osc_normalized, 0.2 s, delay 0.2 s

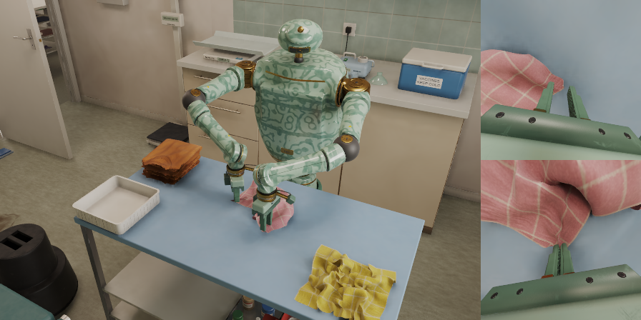R 479 -66 14, -2 0 -100, 80 61 -2, 2. L 588 116 35, 0 -1 -100, 100 -9 0, 27. Base. Camera 1613 611 1001, -74 -43 -52, -49 87 -2

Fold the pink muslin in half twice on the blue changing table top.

[0.000, 0.000, 0.000, 0.000, 0.000, 0.000, 0.97, 0.000, -0.001, -0.048, 0.001, 0.001, 0.035, 0.51, 0.000, 0.000, 0.000]
